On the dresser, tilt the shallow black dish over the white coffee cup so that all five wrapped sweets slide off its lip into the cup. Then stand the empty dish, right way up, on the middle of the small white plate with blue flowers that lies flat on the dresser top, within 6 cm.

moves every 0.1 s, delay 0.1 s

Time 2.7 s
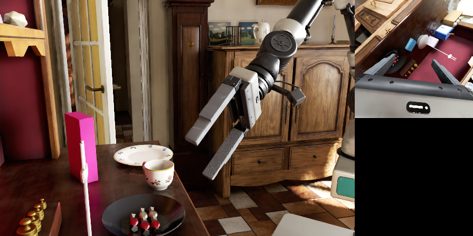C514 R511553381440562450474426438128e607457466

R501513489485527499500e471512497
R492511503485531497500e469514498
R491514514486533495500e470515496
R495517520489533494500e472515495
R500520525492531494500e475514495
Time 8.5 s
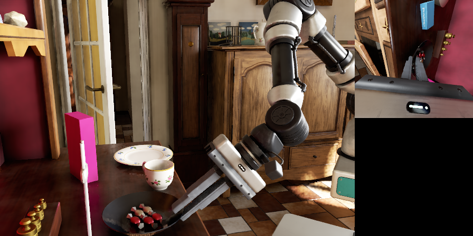C514 R500586397424564491436423493013e572479466

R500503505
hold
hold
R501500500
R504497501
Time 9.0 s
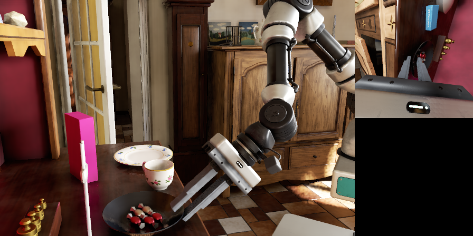C514 R500587399425564484437423487022e573479469

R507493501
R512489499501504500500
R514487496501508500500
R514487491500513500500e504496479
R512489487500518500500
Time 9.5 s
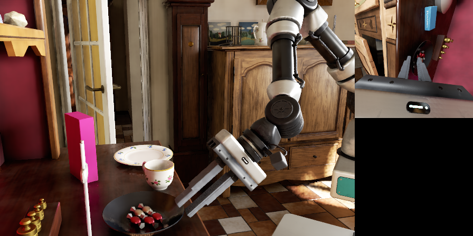C514 R503584399425564487437423489022e576476467

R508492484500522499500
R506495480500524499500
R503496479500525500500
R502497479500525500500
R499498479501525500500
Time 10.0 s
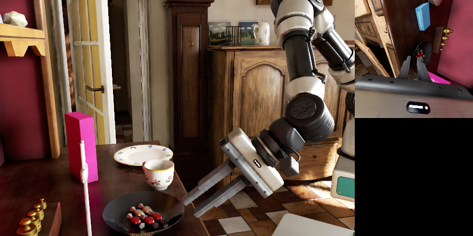C514 R506580392425565511436424511022e572481450

R497498480501524500500
R495499481501523500500
R494500483500522500500
R494500486500518500500
R496500490500513501500
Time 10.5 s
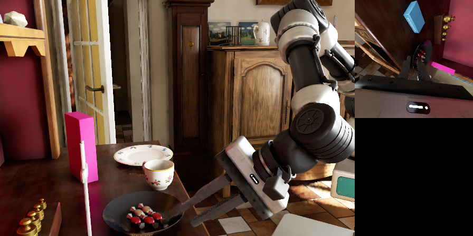C514 R505580384432565534442424529022e569491436

R497500495
hold
hold
R500500500500500500500
hold
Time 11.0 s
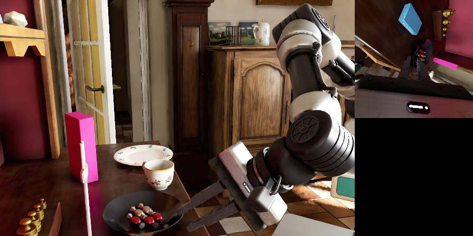C514 R504580382436565542446424535022e569496429

hold
R498500500500503500500
R495501500500506500500
R490502500500511500500
R486503500500515500500
R484506502500517500500
R483509505500516500500
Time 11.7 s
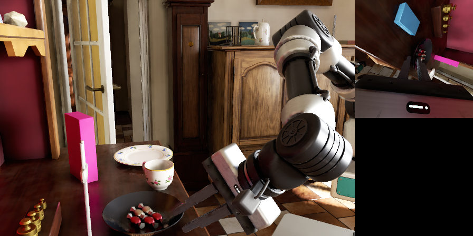C514 R501580382441565548450424541022e568501425

R484513509500512500500
R485515512
R488515511500503500500
R491511509
R495507505
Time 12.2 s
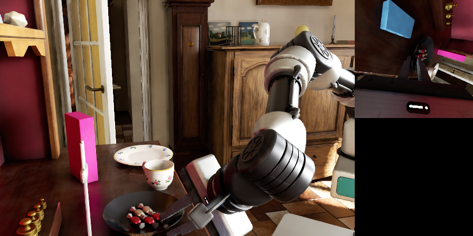C514 R495585385450565557457424548022e566511420

hold
hold
R500500500500500501478
hold
R500500500
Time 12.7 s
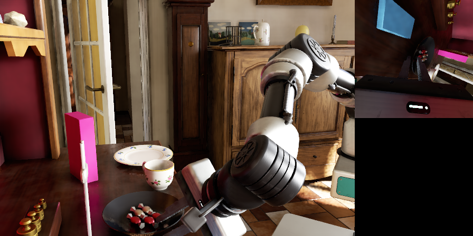C514 R494587386450565557457424548018e565512421

hold
R500499500
R500494500
R500488500
R500476501
R501467503
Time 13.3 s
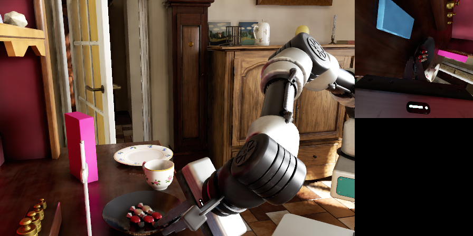C514 R494586386450565557457424549007e565511421

R503459505
R505458508
R505464509
R504473508
hold
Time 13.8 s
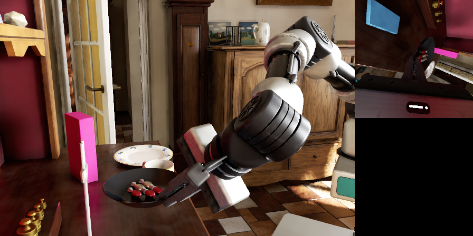C514 R495570389449565556457424549007e568501426

R501492502
hold
R500498500502500501500
hold
hold
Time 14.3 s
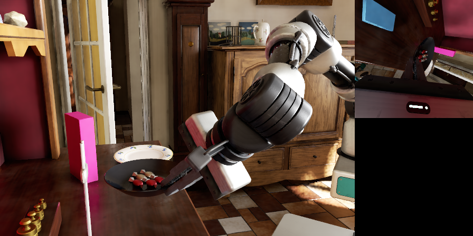C514 R496568389450565557457424549007e568500426

hold
R501499501500498501500
R501499503499496501500
R502498505499492502500
R503497507498488503500
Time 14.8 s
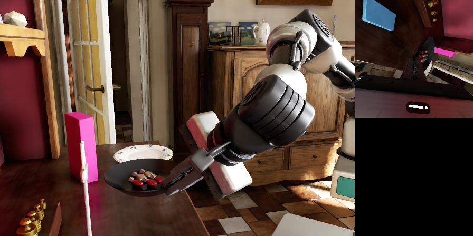C514 R496568390448565556456424548007e568499427

R504497509497484504500e505468537
R505496512496481505500
R505496514494480505500
R506496515493480506500
R506496515492480505500
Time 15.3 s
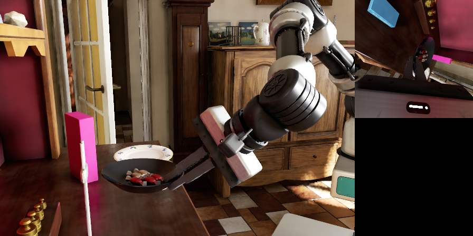C514 R497567393434564539450424541007e571486442

R506495517491480505500
R505495517490481505500
R506494518489481505500
R506495518488482504500
R506494519488482504500
